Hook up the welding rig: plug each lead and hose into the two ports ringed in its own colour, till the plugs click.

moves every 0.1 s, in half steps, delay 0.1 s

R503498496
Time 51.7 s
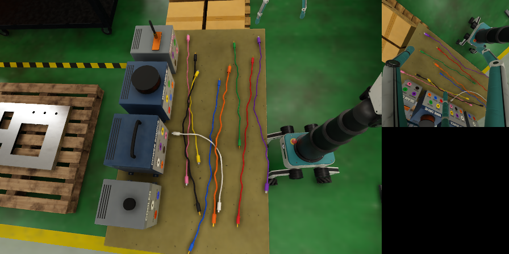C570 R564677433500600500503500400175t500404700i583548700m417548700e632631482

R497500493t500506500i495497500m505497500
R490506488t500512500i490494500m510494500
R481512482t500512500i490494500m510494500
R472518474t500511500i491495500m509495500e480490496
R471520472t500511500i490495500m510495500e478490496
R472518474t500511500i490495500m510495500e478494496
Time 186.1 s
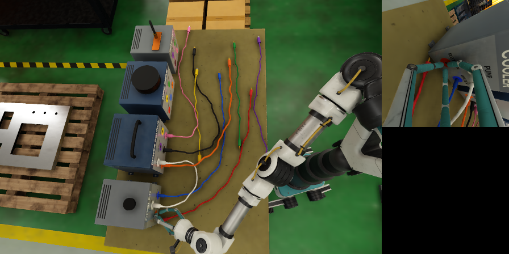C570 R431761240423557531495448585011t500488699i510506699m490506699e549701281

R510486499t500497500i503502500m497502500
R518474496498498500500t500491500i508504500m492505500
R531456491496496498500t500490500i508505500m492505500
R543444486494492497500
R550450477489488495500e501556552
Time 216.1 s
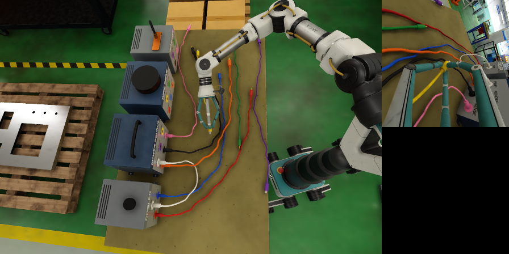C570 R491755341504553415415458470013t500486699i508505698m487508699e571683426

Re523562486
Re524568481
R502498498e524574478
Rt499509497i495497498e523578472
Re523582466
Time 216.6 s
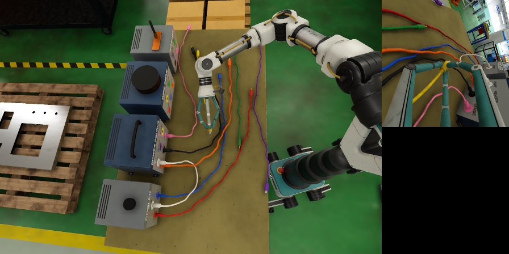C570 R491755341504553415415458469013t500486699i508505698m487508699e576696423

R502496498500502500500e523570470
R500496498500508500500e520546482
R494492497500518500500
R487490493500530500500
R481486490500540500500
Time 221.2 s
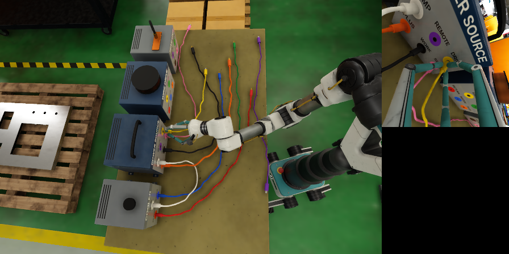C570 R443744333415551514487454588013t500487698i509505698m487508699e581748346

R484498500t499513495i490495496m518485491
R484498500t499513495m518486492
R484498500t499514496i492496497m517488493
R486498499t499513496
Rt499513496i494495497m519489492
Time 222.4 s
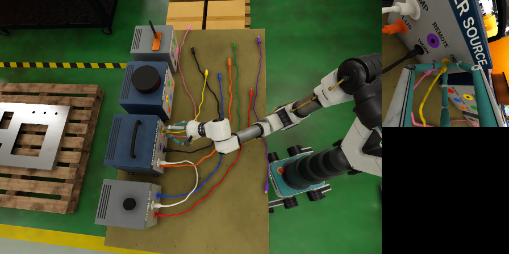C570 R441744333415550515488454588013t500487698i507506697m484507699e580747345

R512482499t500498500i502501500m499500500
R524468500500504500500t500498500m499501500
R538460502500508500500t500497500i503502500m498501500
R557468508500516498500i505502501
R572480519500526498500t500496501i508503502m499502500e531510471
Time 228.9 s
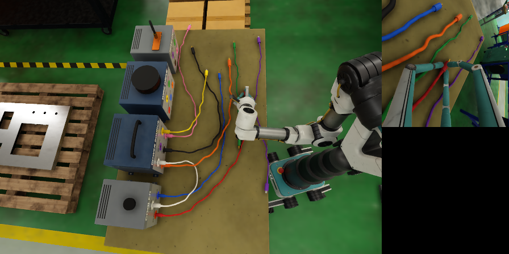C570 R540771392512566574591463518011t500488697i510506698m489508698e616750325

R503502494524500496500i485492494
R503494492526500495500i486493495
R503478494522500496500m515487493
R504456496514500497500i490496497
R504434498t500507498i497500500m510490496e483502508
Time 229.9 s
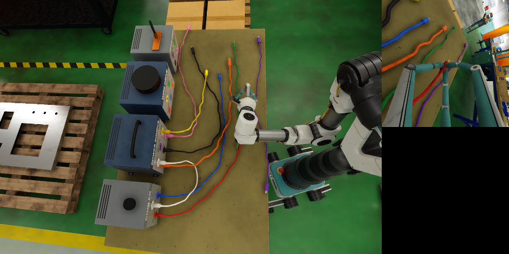C570 R540757391514553583590458512009t500487698i506504697m489507699e614750326

hold
R502496498
hold
Rm511489495
hold
Ri499500500m511489494
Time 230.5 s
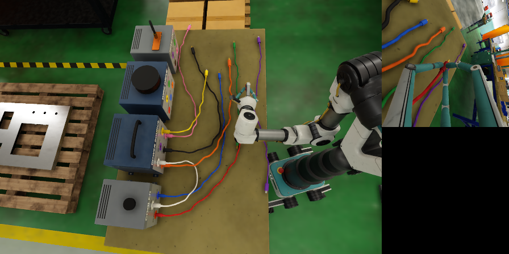C570 R540756391514553584590458512009t500487698i506504697m488507699e613750326

R498498498500498500500
R489496495500492502500
R473494489498482502500
R456490482498472504500
R441488478498462504500e508504521
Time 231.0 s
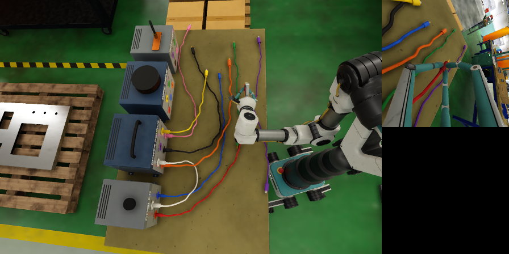C570 R537756391509553584589458517010t500487698i507504697m489506699e614750326

R429488475498456504500t499509497i500501500m512488494e509504529
R423488476496452504500e510504535
R421486476496450504500e508502535
R421486476496448504500e506504538
R421486476496448504500e502504540
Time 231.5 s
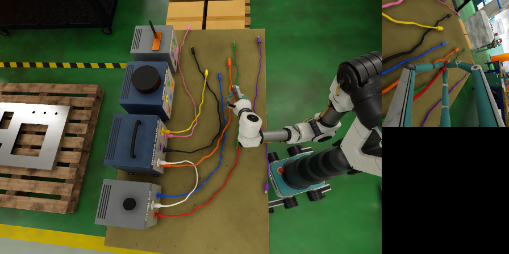C570 R518754385478555581579461548010t500487698i507504697m489506699e615751332

R421486476494450505500e498504544
R419484476494450503500
R419484476494450503500
R419486478496450502500t499509497i499499500
R419486478496450502500e486500562
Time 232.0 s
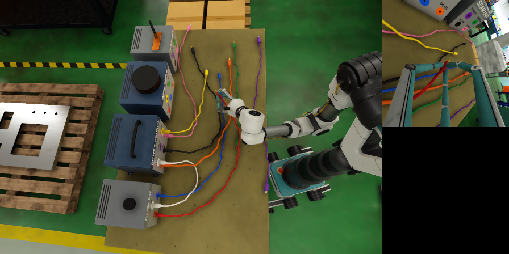C570 R500751380451557566558465573010t500487698i507504697m489506699e614751341

R419486478494450503500e483498568
R418488480494448503500e477496573
R418490480494448503500e473494573
R418494480494450503500t499510496i498499500m514487493e471492575
R418498480494450501500t499512496i497498500m515485492e466488580
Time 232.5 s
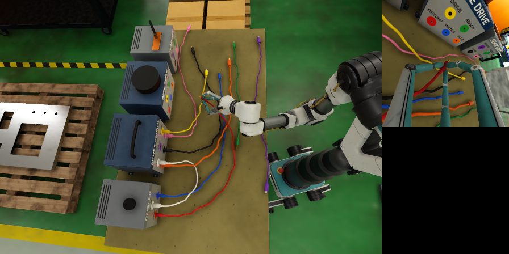C570 R481750374431558543529468590010t500487698i507504697m489506698e609751354

R416508480494450501500t499513495i495497499m517484491e466484582
R416522482494450501500t499513495e468480586
R416536484494452501500t499513495e468478582
R420546488496458498500t499512496i496498499e467476572
R427544491496468498500e461480554
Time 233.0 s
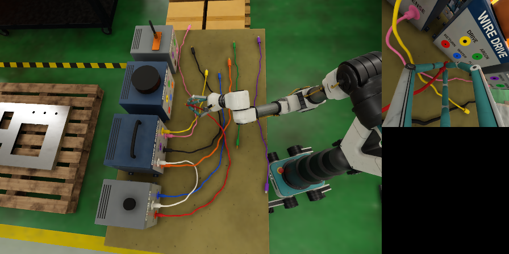C570 R462756369421560516497471596009t500488698i506504698m489506698e602747370

R433534495498480500500e457484534
R445522497t499513495i497498499
R460510500t499508497i501500500m512488494
R478504500500498500500t499508497
R490498499t499508497
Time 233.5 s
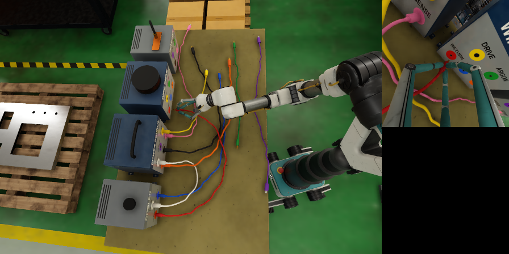C570 R452761368420560508489472595009t500487698i507504698m489506698e595745374

Rt499509497i499500500
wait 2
R502498498
R500498496
R495498494
R491496495
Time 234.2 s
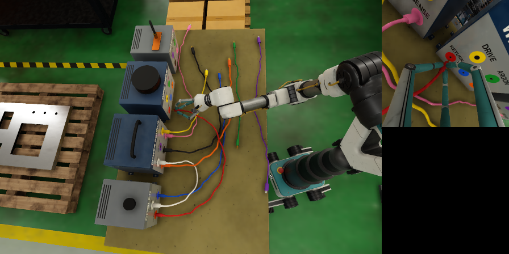C570 R450761368420560508488472595010t500487698i507504698m488506698e594745373

R490496497
R492496499
hold
hold
hold
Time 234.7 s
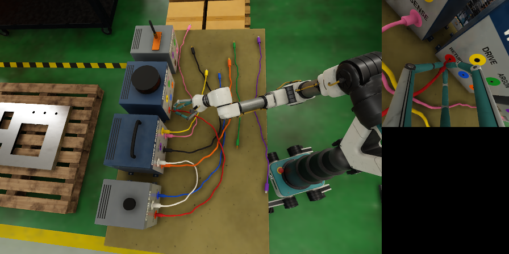C570 R448761368420560508488472595010t500487698i507504698m488506698e592745373

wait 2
R502496498
R500496498
R496496498
R492498501
R490498503496496502500
R490498505494492503500
R491498507494490503500
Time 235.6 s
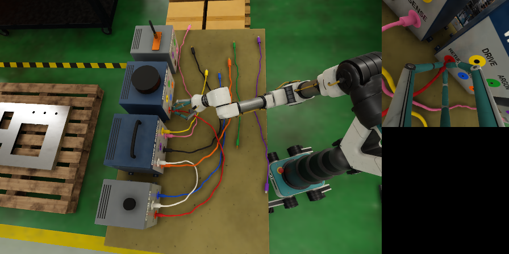C570 R447761368420560507488473596010t500487698i507504698m488506698e591745374

R488498505
R488498501498496502500t499509497i500499500m513488494
R488498501t499511496i499498499m515488492
Rt499513496i497497499m517487492
Rt499514495i496496499m518486491
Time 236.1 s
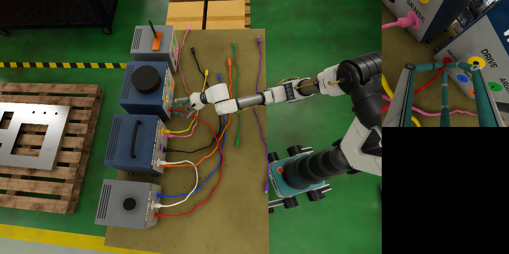C570 R445761369419559502484475596009t500487698i507503697m488505698e590744376

R496496498t499513495i496497499
Rt499512496
hold
hold
R500498498
R504498498t499510497i498498499m513490494
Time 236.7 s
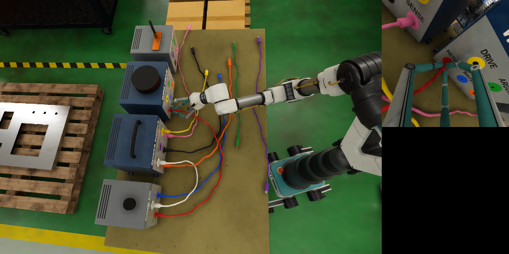C570 R445761369419559502484475596009t500487698i506503697m488505698e590744376

Rt500503499i499499500m505497498
Rt500499500i501500500m499500500
Rt500499500i501501500m499500500
Rt500498500i502501500m499500500
Rt500498500i503502500m498501500
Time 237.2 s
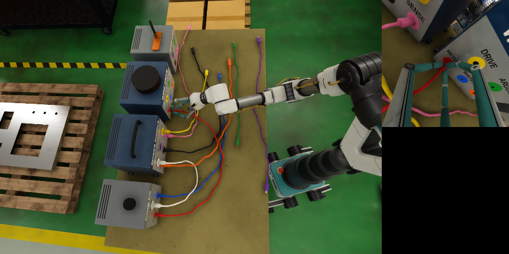C570 R445761368419559502484475596013t500485698i507504697m486507698e591744376

Rt500497500
Rt500498500
R504496500i506503501m498501500
R504498500500500504500t500499501i507504502m498502501
R506500499501502510500t500498502m498502501
R506508497502504522500t500498501i504502501
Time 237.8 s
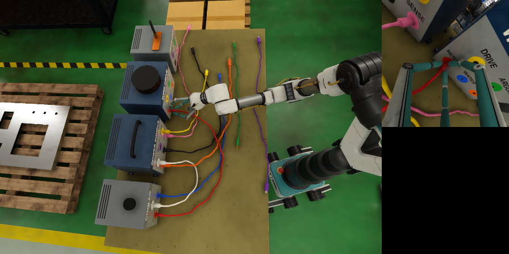C570 R445761369417556503485474596025t500480699i516509699m483509699e592744376

R506512497501506532500m499501500
R506514497502506536500i501501500
R508512497503506532500e546522439
R506506497502504522500
hold
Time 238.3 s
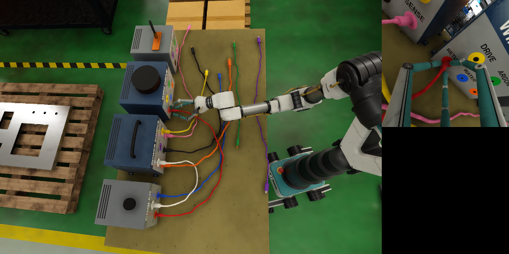C570 R445763369408540506494471596027t500480699i517510699m482510699e601749364

hold
hold
hold
Rt500502500i498499500m502499500
Rt500507500i493496500m507496500
R502496498t500500501i499499500m501500500
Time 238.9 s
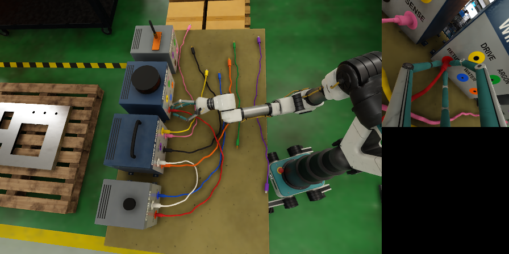C570 R445763369408538506495471596023t500482699i515509699m484509699e602749363

Rt500505499i493496498m508496498
Rt500513496i484491494m516491494
Rt500521493i476486490m525486490
Rt500518493m520489491
R504498498t500511496i487491495m512493495
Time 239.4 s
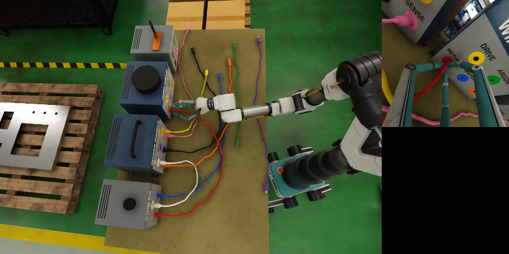C570 R445763368408538506495471596010t500487698i510506698m492505698e602749363

Rm511493495
hold
Ri486490494
hold
Rt500511496i485489493m512492494
R500496500t500513495i483487492m515490493
R498494500t500515494i481486491m517489492
R494494501t500516494i480486491m518488492
R488494501t500511497i487490495m511493496
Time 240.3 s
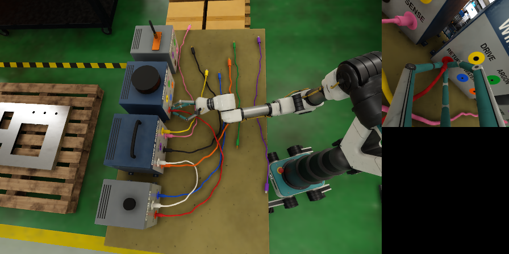C570 R445763369408538507495471596010t500487698i509506698m492505697e602749363

R482494502t500513496i486489494m514492494
R478494502t500515495i484487493m516491493
R476494502t500517493i482486491m519490491
R478496500t500517494
R480496500m519490492
